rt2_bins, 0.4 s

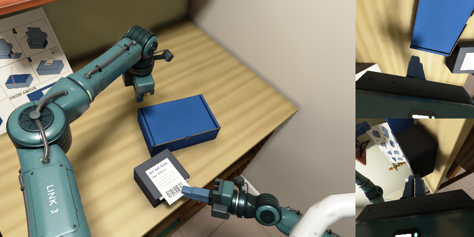R 365 110 79, 15 96 -24, -21 -20 -96, 5. L 600 286 155, 3 2 -100, -89 -46 -4, 0. Base. Camera 101 190 758, 59 -4 -80, 11 -99 13

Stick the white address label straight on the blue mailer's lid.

0 128 128 136 128 129 128 251 128 128 128 128 128 128 245 128 128 128
